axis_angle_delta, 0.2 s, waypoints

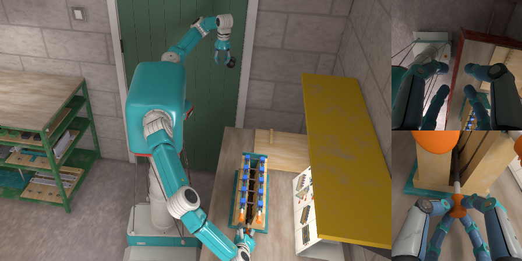R 408 -506 40, 28 86 -43, 77 -47 -42, 14, tips 0 -14 123, 16 0 123, 0 14 122, -12 0 122. L 313 301 413, 0 0 -100, 70 71 0, 34, tips 0 23 123, 24 0 123, 0 -24 123, -24 0 124. Base. Camera 191 -1390 1287, 0 78 -62, 100 2 1

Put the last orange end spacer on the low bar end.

right position: 0.1 0.6 0.0; rotation: -0.67 -0.11 0.73 0.1; gripper: 0.0; thumb: 0.0 1.5 -0.8; index: -2.2 0.0 -1.3; middle: 0.0 -2.1 -1.2; ring: 1.8 0.0 -1.1
left position: 0.0 0.0 0.0; gripper: 3.3; thumb: 0.0 0.0 0.0; index: 0.0 0.0 0.0; middle: 0.0 -0.1 0.0; ring: 0.0 0.0 0.0
base: 0.0 0.0 0.0
